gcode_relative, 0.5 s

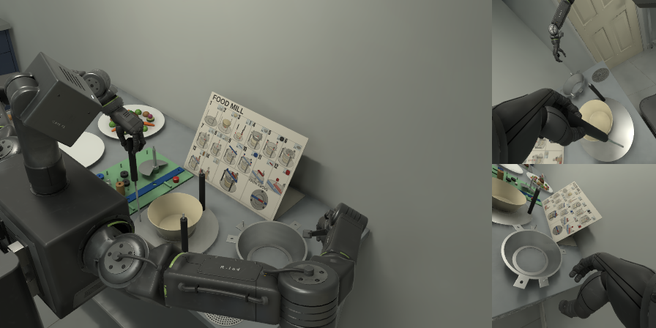R 534 -339 210, 0 1 -100, 76 64 1, 40, tips 12 13 104, 20 65 105, 5 65 105, -9 34 56, -18 33 50. L 388 224 295, 0 -1 -100, -34 94 -1, 12, tips 13 -27 105, 20 -52 105, 5 -51 105, -9 -35 47, -18 -35 43. Base. Camera -223 -688 1063, 62 50 -60, 66 -75 5

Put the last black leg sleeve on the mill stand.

T1 G91 G1 X0.0 Y0.0 Z0.0 A0.0 B0.0 C0.0 S40.3
T2 G91 G1 X0.8 Y0.7 Z-10.5 A-0.3 B0.0 C0.0 S0.0
